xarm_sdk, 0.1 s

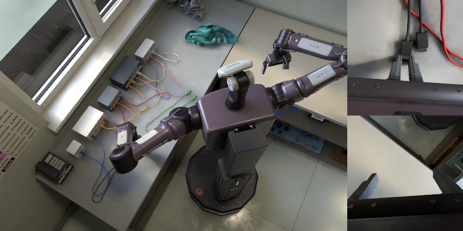R 329 -335 233, 0 0 -100, 0 100 0, 110. L 152 487 14, 0 0 -100, 91 41 1, 13. Base. Camera -437 278 1561, 43 -2 -90, -22 -97 -8
right.set_servo_cartesian([328.5, -335.4, 233.4, -180.0, -0.1, 180.0])
right.set_gripper_position(850)
left.set_servo_cartesian([151.6, 486.5, 14.0, 179.7, -0.1, 114.0])
left.set_gripper_position(100)
base.move(0.0, 0.0, 0.0)

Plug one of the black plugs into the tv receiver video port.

right.set_servo_cartesian([328.8, -335.6, 233.3, -180.0, -0.2, 180.0])
left.set_servo_cartesian([154.8, 473.7, 14.5, 179.7, -0.1, 114.0])
left.set_gripper_position(0)
base.move(0.1, 0.1, 0.0)
